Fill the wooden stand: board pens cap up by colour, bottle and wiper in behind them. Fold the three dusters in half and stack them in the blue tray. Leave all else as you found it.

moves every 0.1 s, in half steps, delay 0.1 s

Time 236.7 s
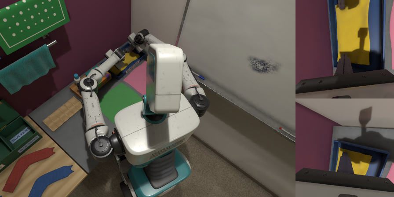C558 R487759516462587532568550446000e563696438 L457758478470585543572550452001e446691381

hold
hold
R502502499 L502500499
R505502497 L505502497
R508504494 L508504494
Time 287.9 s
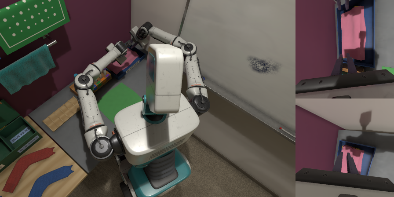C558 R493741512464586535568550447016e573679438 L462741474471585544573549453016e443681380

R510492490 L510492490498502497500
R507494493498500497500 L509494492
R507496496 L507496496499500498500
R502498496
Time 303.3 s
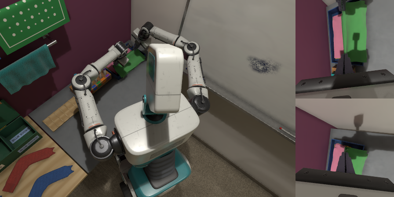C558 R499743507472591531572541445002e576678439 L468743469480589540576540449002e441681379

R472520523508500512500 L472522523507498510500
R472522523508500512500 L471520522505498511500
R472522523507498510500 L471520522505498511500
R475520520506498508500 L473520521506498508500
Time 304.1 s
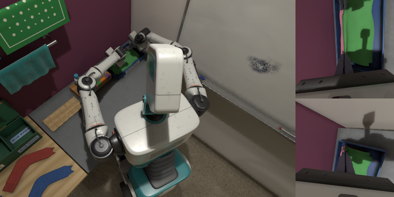C558 R487752516459583537567555449002e569688439 L456752478467582546571554455002e445687381

R493506507502500503500 L492508506
hold
L498500501
hold
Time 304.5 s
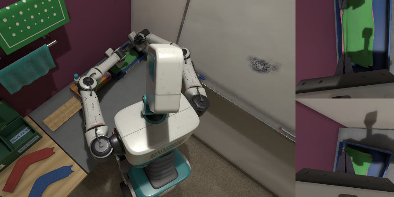C558 R485754517458582539565557450002e567689439 L455754480465581547570556456002e445688381

hold
R500500500498500501514 L500500500500500500514
hold
hold
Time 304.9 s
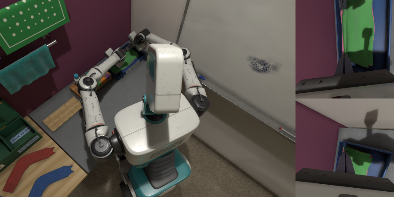C558 R486754517457582538565557450002e567689439 L455754480465581548570556456004e445688381

hold
hold
hold
hold
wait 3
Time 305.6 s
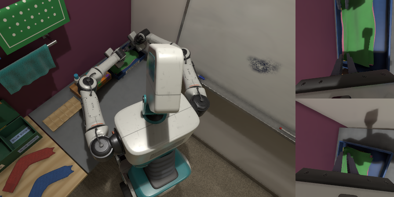C558 R485754517457582538565557450016e567690439 L455754480465581547570556456016e445688381

hold
hold
hold
L501500502
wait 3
R495500503500502500500 L497500502501498502500
R493500507501502502500 L492498506501498504500
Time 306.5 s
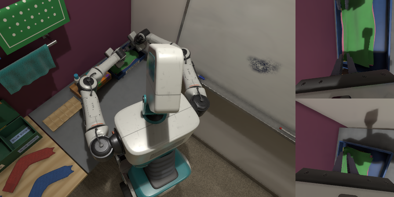C558 R485754517457582538565557450016e567690439 L455754480465581547570556456016e446688381

R488498511502500503500 L487498509502500506500
R486496512505500504500 L485496510503500505500
R487490509505500504500 L487490509505498504500
R490482507504500502500 L491480508
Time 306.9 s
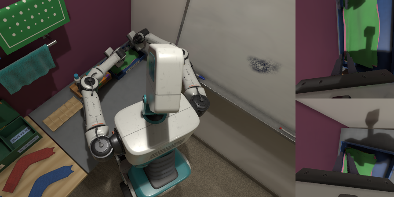C558 R483753519456580540563560451016e565691439 L452753482462579548568559457016e447688382

R494472506 L498474504
R500470500 L502472499
R508474494498500497500 L507474493499500498500
R515478490497500495500 L514476488497502495500
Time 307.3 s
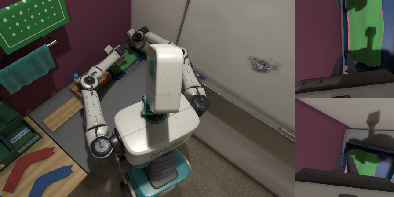C558 R482749520455579541563561452016e564689438 L451749483461578549568561459016e447686382

R519482485497500495500e520474501 L519480485496502493500
R522482483496500493500 L520484484496502493500
R522482483496500493500 L522484483496500493500
R521482481496500493500 L522482483496500493500
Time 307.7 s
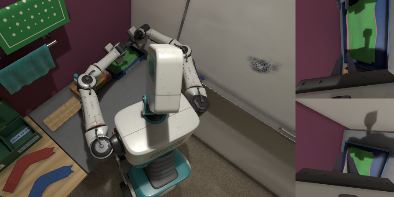C558 R486743517458582539565557450016e568683439 L455743480465580548570557456016e445683381

R522482483496500493500 L522482483496502493500
R522484483496500493500 L522482483494502494500
R522484483494500494500 L520484484494502494500
R522484483494500494500 L522484483497502495500
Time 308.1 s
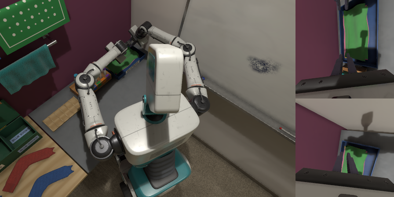C558 R490739513462585537568552448016e572679439 L460739476469584545572551454016e444680380

R518484483496500493500 L519486485497500495500
R517486486496500493500 L515486487497500495500
R514490488497500495500 L514490488497500495500
R510490490498500497500 L510492490497500495500
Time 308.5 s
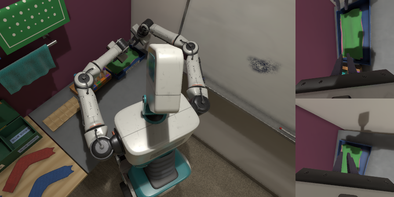C558 R495736510466588533570547446016e574676438 L464736472473586543574548452016e443678379

R507494493 L510494493
R505496497499500498500 L507496496499502498500
R503498498 L503498498
hold
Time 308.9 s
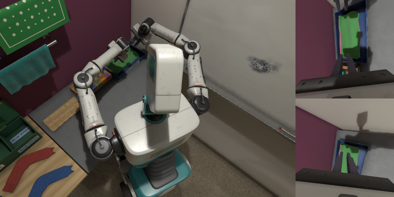C558 R496735508468589533571546446016e576675438 L466735471475587542575545451016e443677379

hold
hold
R507496493496500498540 L506496491499500498540
R513492484495500496540 L514492481495500496540
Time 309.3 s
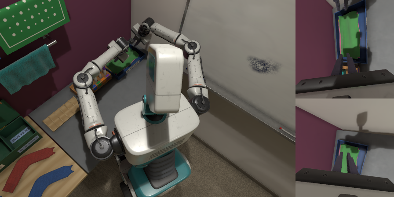C558 R497734508468589532571545446016e576674438 L466734470475588542575545450016e443677379

R521486474494502494540 L521486471491502494540
R528484467492502491540 L527482462490502492540
R534480458489500491540 L535478452488502489540
R541478450487500487540 L541478443485502488540
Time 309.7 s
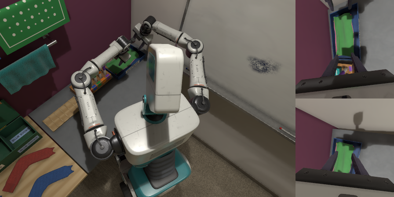C558 R502731501473592527572538443056e579672437 L472731463480591536576537447056e441675378

R543476446487500487540 L543476439484502487540
R542476445485500488540e522472490 L541474439484504487540
R535478445485500488536 L531478435485504488532
R527482440488500489500 L522484432487502492500
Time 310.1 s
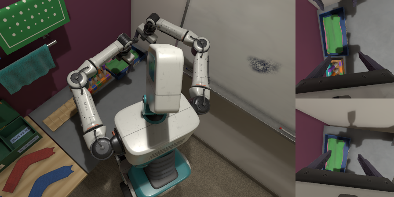C558 R511726490481597518575526439121e585666435 L481725450490596526577524441124e439672376

R517486436489500491500 L508488429488500493500
R510490433488500493500 L500492425489500495500
R504492432488500493500 L494492424489500495500
R502492428491500494500 L494492424489500495500
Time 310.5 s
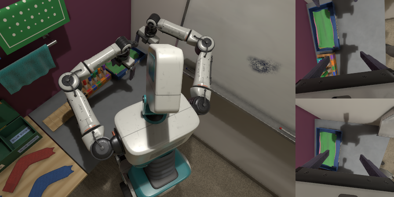C558 R515723475487599510576516437128e589663433 L482723433495598519578516439128e432670372

R501490427491500494500 L494492424489502495500
R502492428491500494500 L496494423489502495500
R502494431491500494500 L496494423488500496500
R502492431489500495500e502484492 L494494424489500498500
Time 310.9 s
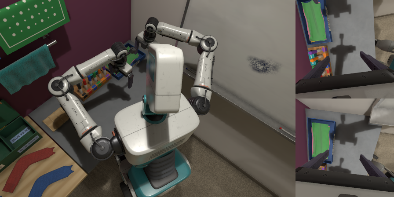C558 R515721459492600504577509437128e591660432 L481721416498599512578509438128e424670366

R502492436489500495500 L495494431491500497500
R501494444492500496500 L496494440492500496500
R500496454493500497500 L496496452492500496500e484492480
R500496464496498498500 L497496461493500497500e489490483
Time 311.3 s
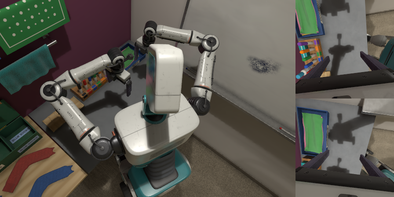C558 R515720447495600499577503436128e592657430 L480720403501600507578504438128e418670360

R501496473496498498500 L499496470494500499500e492500491
R501498480496500498500 L500498478e494502494
R500500490 L500500490
hold
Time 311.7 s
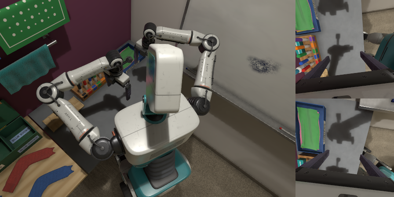C558 R516719440497600496577500436128e592656430 L480719396502600503578501437128e415669357

hold
hold
hold
hold
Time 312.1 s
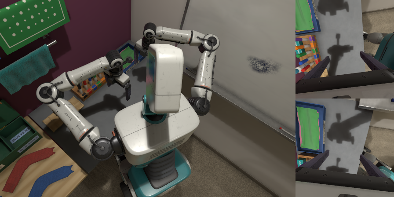C558 R516719440497600496577500436128e592656430 L480719396502600503578500437128e415669357

hold
hold
hold
hold
